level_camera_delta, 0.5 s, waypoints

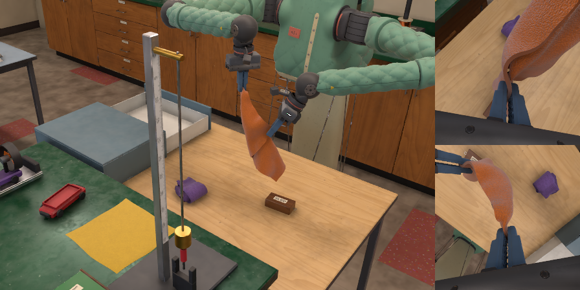R 96 649 1491, 0 100 -1, -95 0 -31, 4. L 196 773 1397, -54 84 -1, 17 12 98, 5. Base. Camera 1065, 1 51 86, 100 -2 0

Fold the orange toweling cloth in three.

R405527547501473501496 L433477526494525472495 B500500500
